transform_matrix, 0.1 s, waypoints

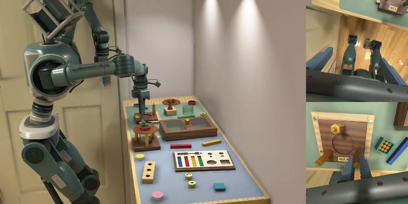R 437 -32 921, 0 0 -100, 27 -96 0, 13. L 264 117 1060, 0 0 -100, 0 -100 0, 110. Base. Camera 281 -1812 1594, 11 94 -33, 99 -13 -3
right matrix: 0.964 0.268 -0.002 0.437 0.268 -0.964 -0.001 -0.032 -0.002 0.000 -1.000 0.921; gripper: 0.013
left matrix: 1.000 0.001 0.001 0.264 0.001 -1.000 0.000 0.117 0.001 0.000 -1.000 1.060; gripper: 0.110
base: 0.000 0.000 0.000

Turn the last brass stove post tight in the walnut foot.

right matrix: 0.776 -0.631 -0.007 0.437 -0.631 -0.776 -0.007 -0.032 -0.001 0.010 -1.000 0.919; gripper: 0.010
